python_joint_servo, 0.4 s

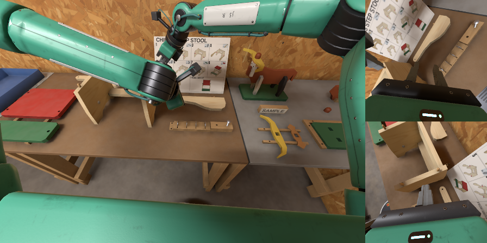R joints 115 9 -110 78 -51 48 160, 654 135 252, 13 55 -83, 97 -23 0, 0. L joints 121 29 -112 130 -120 69 41, 528 47 209, 68 -15 -72, -71 -39 -58, 38. Torso joints 602. Base. Camera 132 6 538, 63 4 -77, 6 -100 0
right.servo_j([2.012, 0.157, -1.928, 1.356, -0.888, 0.840, 2.794])
right.gripper.move(0.000)
left.servo_j([2.104, 0.499, -1.951, 2.276, -2.094, 1.202, 0.719])
left.gripper.move(0.038)
torso.move(0.602)
base.move(0.000, 0.000, 0.000)

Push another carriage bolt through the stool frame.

right.servo_j([2.012, 0.158, -1.929, 1.359, -0.889, 0.837, 2.795])
left.servo_j([1.866, 0.205, -1.877, 2.138, -2.379, 1.402, 1.356])
